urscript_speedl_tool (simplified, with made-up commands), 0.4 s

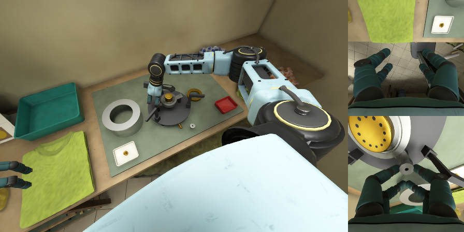R -107 535 410, -21 98 -4, -7 -6 -100, 22, tips 18 -18 130, 19 20 131, -19 6 126, -19 -6 127. L -407 351 11, 2 100 1, 89 -3 46, 62, tips 19 39 131, 19 -39 131, -19 -39 131, -19 39 131. Base. Head -34 59. Camera 664, 0 86 51, 100 0 0

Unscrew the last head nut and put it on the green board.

right: speedl(in_tool([-0.001, 0.003, 0.002, -0.02, 0.00, -0.05]), a=5)
right: rq_move(208)
right: set_thumb([-0.001, -0.038, 0.013])
right: set_index([0.000, 0.059, 0.023])
right: set_middle([0.000, 0.018, 0.008])
right: set_ring([0.000, -0.018, 0.008])
left: speedl(in_tool([0.000, 0.000, 0.000, 0.00, 0.00, 0.00]), a=5)
left: rq_move(113)
left: set_thumb([0.000, 0.000, 0.000])
left: set_index([0.000, 0.000, 0.000])
left: set_middle([0.000, 0.000, 0.000])
left: set_ring([0.000, 0.000, 0.000])
set_base([0.000, 0.000, 0.002])
set_head([0.00, 0.00])
